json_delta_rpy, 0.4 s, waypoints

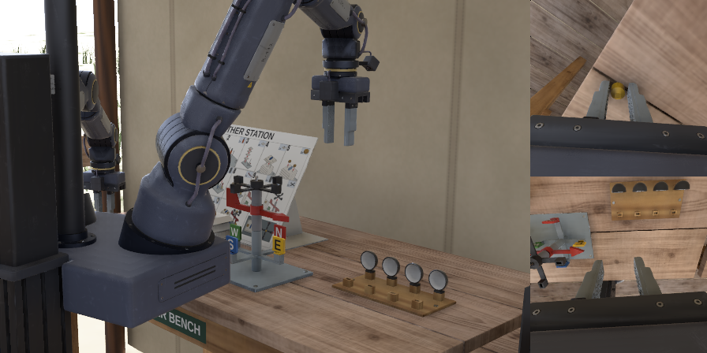R 401 -300 316, 0 0 -100, -21 -98 0, 40. L 585 516 14, 0 0 -100, 26 -96 0, 24. Base. Camera -960 -997 533, 83 53 -19, 54 -84 0

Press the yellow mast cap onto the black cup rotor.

{"right": {"position": {"x": -0.4, "y": 0.5, "z": 0.1}}, "left": {"position": {"x": 0.2, "y": -0.1, "z": 7.9}, "grip": 0.00}, "base": {"forward": 0.3, "left": -0.3, "turn_left": 0.0}}
